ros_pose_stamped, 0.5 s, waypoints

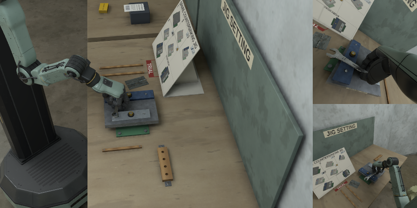R 500 168 71, 5 5 -100, 76 65 7, 11, tips 20 42 148, 31 72 150, 8 72 149, -13 51 68. Base. Camera 1446 -551 1223, -50 51 -70, 71 70 0
pose: {position: {x: 0.4999, y: 0.1677, z: 0.0709}, orientation: {x: 0.419, y: 0.908, z: 0.032, w: 0.010}}
gripper: {position: 0.0111}
thumb: {thumb_x: 0.0199, thumb_y: 0.0417, thumb_z: 0.1481}
index: {index_x: 0.0311, index_y: 0.0719, index_z: 0.1500}
middle: {middle_x: 0.0076, middle_y: 0.0720, middle_z: 0.1492}
ring: {ring_x: -0.0134, ring_y: 0.0506, ring_z: 0.0684}
base: {forward: 0.0000, left: 0.0000, turn_left: 0.000}

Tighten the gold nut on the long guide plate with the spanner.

pose: {position: {x: 0.4999, y: 0.1677, z: 0.0959}, orientation: {x: 0.418, y: 0.908, z: 0.032, w: 0.010}}
gripper: {position: 0.0000}
thumb: {thumb_x: 0.0228, thumb_y: 0.0662, thumb_z: 0.1383}
index: {index_x: 0.0289, index_y: 0.0593, index_z: 0.1458}
middle: {middle_x: 0.0069, middle_y: 0.0600, middle_z: 0.1440}
ring: {ring_x: -0.0142, ring_y: 0.0512, ring_z: 0.0673}
base: {forward: -0.0005, left: 0.0000, turn_left: 0.000}
